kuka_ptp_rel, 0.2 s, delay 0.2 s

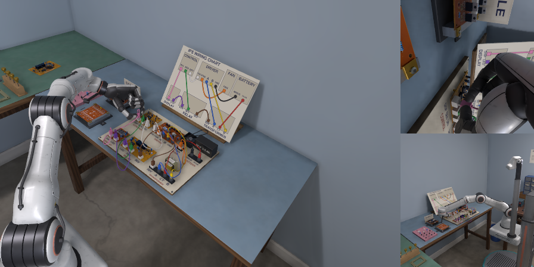R joints -46 57 56 -92 95 10, 693 324 866, 4 -84 -55, 99 9 -7, 0, tips 26 52 154, 26 80 157, 9 64 89, -14 61 80, -31 60 73. Torso joints 412. Base. Camera 10 -487 1719, 62 42 -66, 63 -77 11

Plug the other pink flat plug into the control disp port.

PTP_REL {A1 0.02, A2 -0.86, A3 1.58, A4 0.36, A5 -1.68, A6 0.48}
GRIP(0.3)
SET_thumb({thumb_x -1.0, thumb_y 0.2, thumb_z -0.1})
SET_index({index_x -0.1, index_y -0.5, index_z -1.3})
